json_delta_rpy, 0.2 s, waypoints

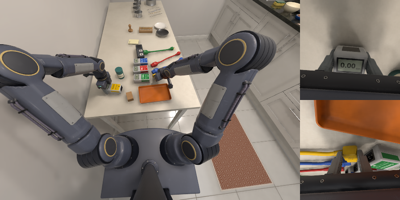R 549 -79 35, 50 27 -82, -48 88 0, 33. L 469 286 21, 1 8 -100, 99 -13 0, 60. Camera 39 -1 618, 48 -2 -88, -4 -100 0

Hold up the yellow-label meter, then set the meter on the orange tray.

{"right": {"position": {"x": -4.1, "y": -2.6, "z": 35.2}, "rotation": {"roll": 0.4, "pitch": -0.5, "yaw": 1.5}, "grip": 0.00}, "left": {"position": {"x": -1.3, "y": -6.4, "z": 30.1}, "rotation": {"roll": 0.0, "pitch": -0.1, "yaw": 0.0}, "grip": 0.45}}
